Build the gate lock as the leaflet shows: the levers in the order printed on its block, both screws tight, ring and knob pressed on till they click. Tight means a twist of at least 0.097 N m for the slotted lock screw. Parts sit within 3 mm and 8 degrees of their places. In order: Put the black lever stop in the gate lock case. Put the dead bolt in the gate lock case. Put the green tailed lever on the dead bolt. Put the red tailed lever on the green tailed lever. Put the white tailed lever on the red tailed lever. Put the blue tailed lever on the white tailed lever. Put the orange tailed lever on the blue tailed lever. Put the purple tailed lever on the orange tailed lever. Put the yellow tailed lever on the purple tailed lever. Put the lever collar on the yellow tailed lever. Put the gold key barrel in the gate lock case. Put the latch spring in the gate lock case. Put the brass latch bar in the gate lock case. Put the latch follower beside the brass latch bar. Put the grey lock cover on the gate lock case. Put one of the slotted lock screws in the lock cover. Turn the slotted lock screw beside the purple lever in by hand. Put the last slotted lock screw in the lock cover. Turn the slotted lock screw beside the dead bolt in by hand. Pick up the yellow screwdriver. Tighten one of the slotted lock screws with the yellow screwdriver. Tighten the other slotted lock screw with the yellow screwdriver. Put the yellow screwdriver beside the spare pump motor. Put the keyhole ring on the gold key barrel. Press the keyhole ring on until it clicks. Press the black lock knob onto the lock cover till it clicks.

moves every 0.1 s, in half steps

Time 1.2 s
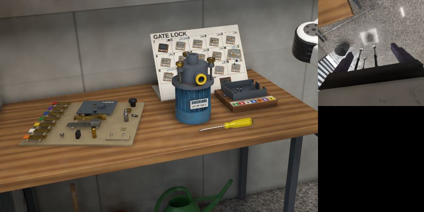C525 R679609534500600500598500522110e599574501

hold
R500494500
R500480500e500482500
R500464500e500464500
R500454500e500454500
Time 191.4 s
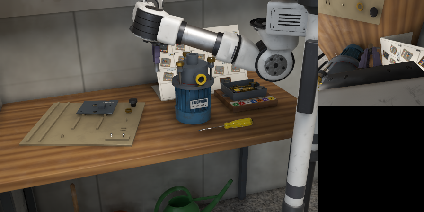C525 R493618611499600499469500595011e490559522

R624484561502490498500
R628494548502490498500
R633502537500488500500e523500564
R636510527500488500500e519518564
R635520517500490498500
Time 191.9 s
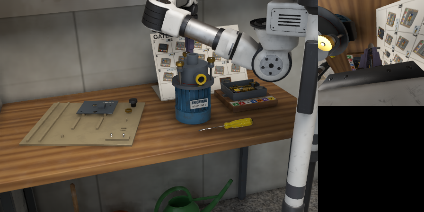C525 R527617624499600500459500591011e496558540

R634530507500490498500
R633540501500488498500
R628550496500488500500
R622556492500488500500
R608556490502490498500
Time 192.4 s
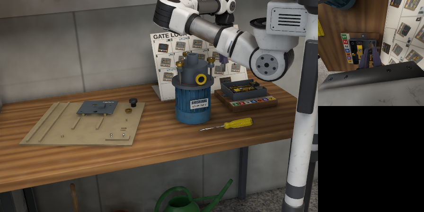C525 R562629624499600499450500586011e505560557

R587554490502492498500
R552552494
R520546498
R502526500
hold
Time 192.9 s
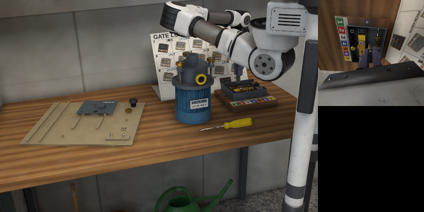C525 R575641623500600500447500585011e509565564

R500500500
hold
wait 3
R500502500
R500506500498500502500
R500510500
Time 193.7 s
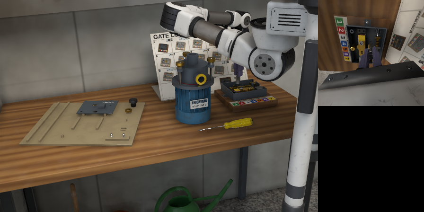C525 R575642623499600500447500585011e509565564

R500510500
R500510500
R502510500
R502510500
R500510500
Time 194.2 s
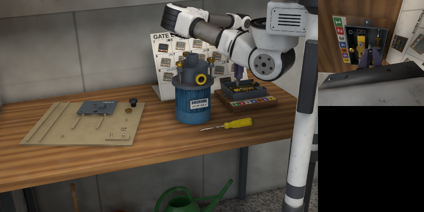C525 R575645623499600499447500585011e510567565

R500512500
R500512500
R500510500
R500510500
R500510500
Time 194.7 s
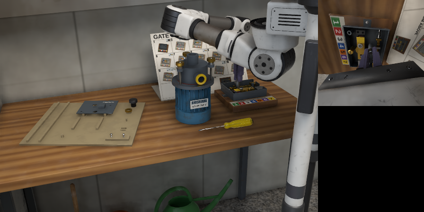C525 R575648623499600499447500585011e510568566

R500510500
R500512500
R500512500
R500508500
hold
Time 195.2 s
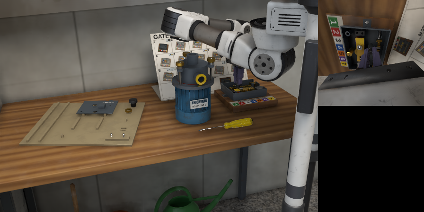C525 R575651623499600499447500585011e510570566

hold
hold
R500500500500500500510
R500500500500500500507
hold
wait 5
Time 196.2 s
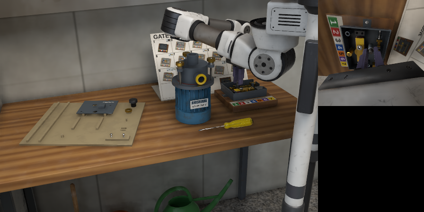C525 R575651623499600499447500585018e510570566

R500478500
R496454502500502500522
R483438506500504500500
R461434514500506500500
R424450527500510500500
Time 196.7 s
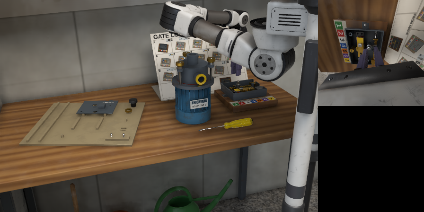C525 R571639625499600500449500586018e508564563

R393472536500514500500
R378482542500516500500
R373484538500518500500
R372484526500518500500
R371486514500518500500
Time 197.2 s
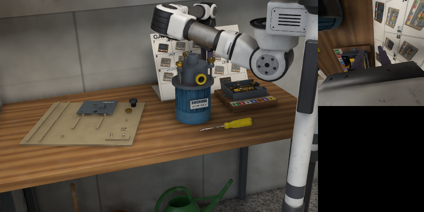C525 R539633634500600499462500593040e501566553

R369490503500518500500
R370496490500516502500
R371500476500516502500
R372502468500516502500
R375506460500516502500
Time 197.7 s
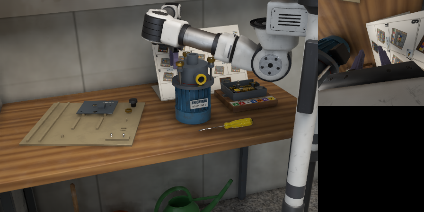C525 R504632630500600499477500597040e493568541

R376510455500516500500
R378514451500516500500
R380516449500516500500
R380518451500516502500
R378518451500516502500
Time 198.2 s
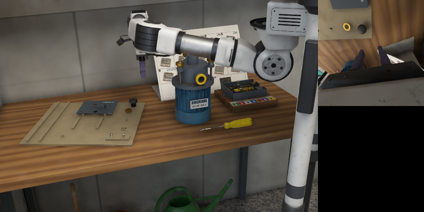C525 R472636617500600500492500600040e488573528

R378520453500516502500
R378520453500516500500
R378520455500516500500
R385522459500514502500
R412538468500512502500
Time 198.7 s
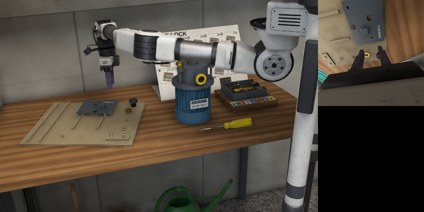C525 R439641604501600500507500600040e487579528

R443556480500508502500
R473560493
R492550499
R500526502
hold
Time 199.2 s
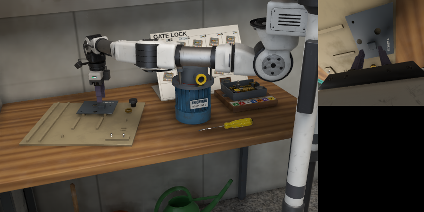C525 R432654601500600500510500599040e487586531

R500500502
R500500500
hold
hold
hold
R498516502
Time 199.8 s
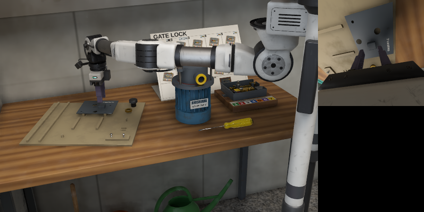C525 R432654601500600500510500599040e487586530

R498532504
R501536506
R500528502
R500522500
R500518500
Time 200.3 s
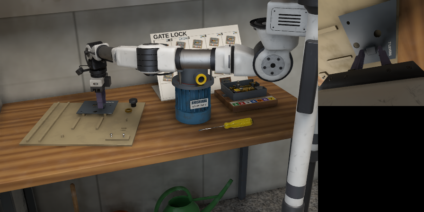C525 R432661602500600500510500600040e488590532

R500512502
hold
hold
R500500498500500500460
hold
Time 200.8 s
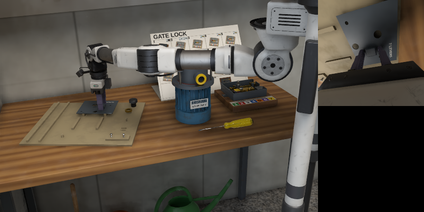C525 R432663602500600500510500599040e488591533

R500500500
hold
hold
hold
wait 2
R500482500
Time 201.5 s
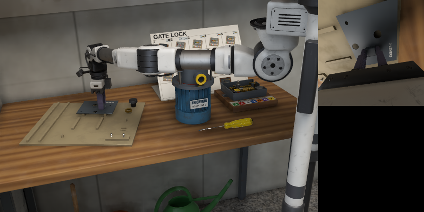C525 R432663602500600500510500599028e488591533

R500462500
R500430500
R504408502
R525396511500498500500
R555400520500496500500
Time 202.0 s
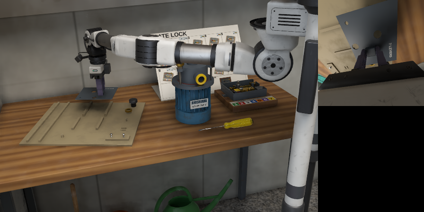C525 R434645603500600500510500600028e488581531

R582416529500494500500
R603432537500492500500
R611438538500492500500
R613438538500492498500
R615440537500492498500
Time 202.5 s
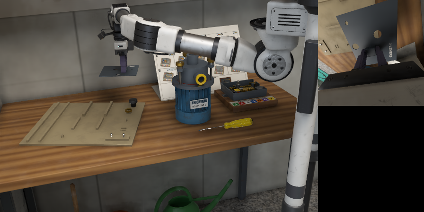C525 R460625612499600500503500600028e488569527

R617446539500492498500
R619452539502492500500
R621458539502492500500
R623466539500492500500
R625476538500492498500
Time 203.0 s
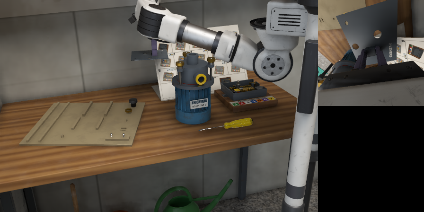C525 R491614622499600500495500600028e492560533

R627486536500492498500
R628494532500492500500
R630504526500492500500
R629514520500494500500
R626524512502494500500e527490543
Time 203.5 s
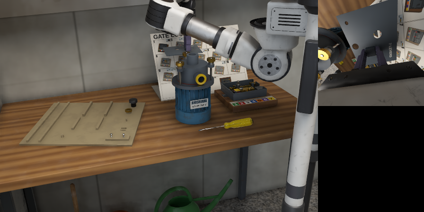C525 R526614630499600499488501599028e499557545

R625530504502494500500
R624538492500492498500
R621546482500492498500
R613552469500494500500
R610554458500494500500
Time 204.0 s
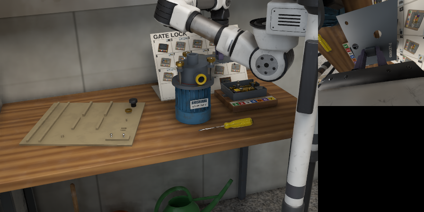C525 R558625628500600500481500598028e505558556

R605554446500494500500
R598552439500494498500
R585548436500494498500
R572542440500494500500
R546538461
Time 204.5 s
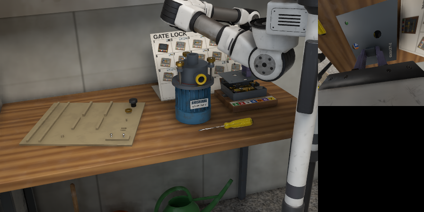C525 R583639612500600500475500597028e510560563

R522534481
R505520493
hold
hold
R500498502
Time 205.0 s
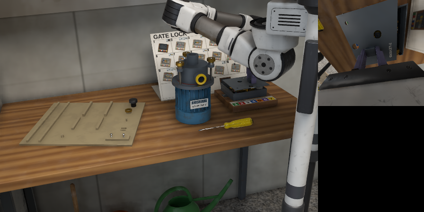C525 R586644610500600500475500597028e511562565

hold
hold
hold
R500498520
R500500538
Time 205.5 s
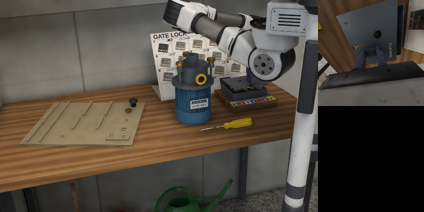C525 R586644613500600500475500597028e512562566

R501504544
R502508540
R501516524
R501520508
R500514502
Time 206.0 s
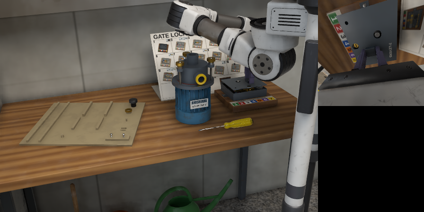C525 R586648619500600500475500597028e515565570

hold
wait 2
R500500498
R500504498
R500506500
R500506500
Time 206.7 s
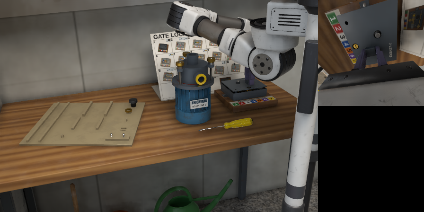C525 R586650619500600500475500597028e515566570

R500506500
R500508500
R500506500
hold
R500500500500498500500
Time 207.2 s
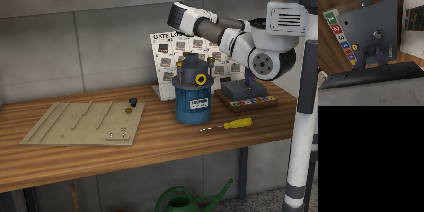C525 R586652619499600500475500597028e515567571

hold
hold
R500502500500500500510
R500502500500500500506
hold
hold
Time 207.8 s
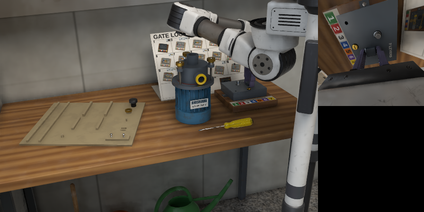C525 R586652619499600500474500597033e515567571

hold
hold
hold
hold
R500476500
R498452500500500500485
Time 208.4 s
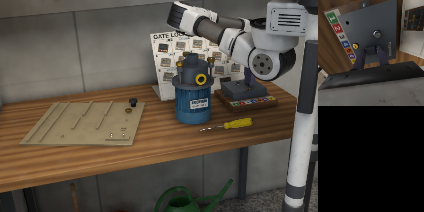C525 R586648620499600500474500597034e515566570

R488430501
R470420503500498500500
R433426510500492500500
R397438514498488500500
R377446518498486500500e447502438
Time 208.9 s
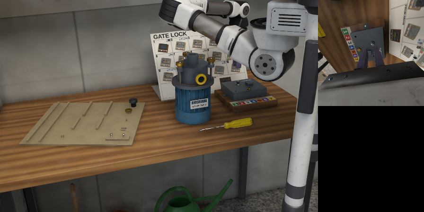C525 R569630622499600500468500595019e509558560

R373448520500486500500e449516441
R373454518500486500500
R373458512500486500500
R370464505500484502500
R369468499500484502500
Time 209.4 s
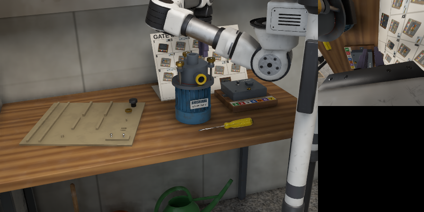C525 R535618624500600500455500590019e498558544

R368474489500484500500
R368480474500484500500
R373490458500484502500
R377496445500486502500
R386504430500486500500
